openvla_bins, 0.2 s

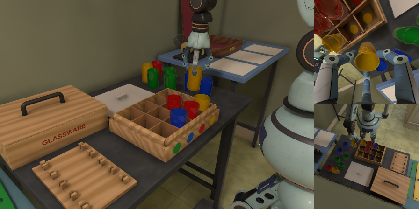R 153 -141 955, -3 88 47, 23 -45 86, 51, tips 0 -32 146, 29 17 146, -30 18 146. Base. Camera 482, 3 -89 -46

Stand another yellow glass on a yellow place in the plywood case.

113 138 105 127 107 116 66 128 128 128 128 128 128 128 128 128 128 128 128
